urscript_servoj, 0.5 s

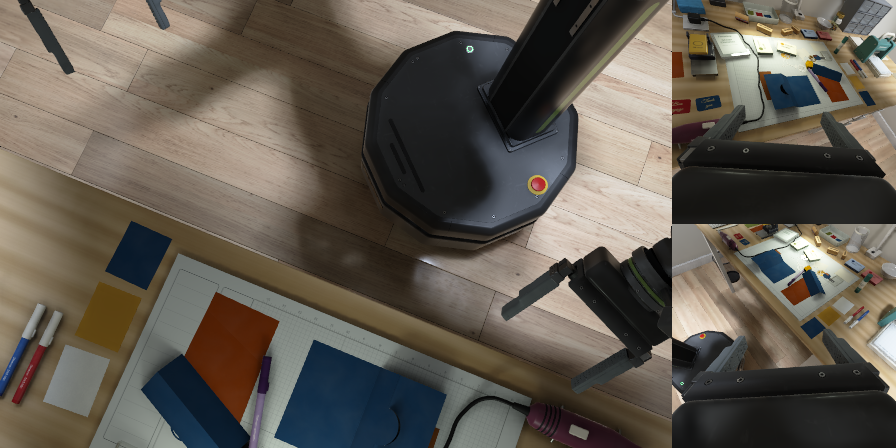R joints 40 8 66 61 -97 94, 606 -71 267, -5 77 -63, 98 16 12, 110. L joints -49 42 125 -20 -27 -100, 278 445 200, 80 20 -57, 38 -90 21, 110. Torso joints 859. Camera 504 357 953, -7 -18 -98, -92 39 0
servoj([0.6922, 0.1442, 1.1490, 1.0649, -1.6888, 1.6425]) # right
rq_move(0) # right
servoj([-0.8590, 0.7334, 2.1830, -0.3421, -0.4667, -1.7512]) # left
rq_move(0) # left
set_torso([0.859])

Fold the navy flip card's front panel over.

servoj([0.6933, 0.1445, 1.1459, 1.0653, -1.6881, 1.6411]) # right
servoj([-0.5971, 0.5210, 2.1133, -0.1825, -0.7513, -2.0890]) # left
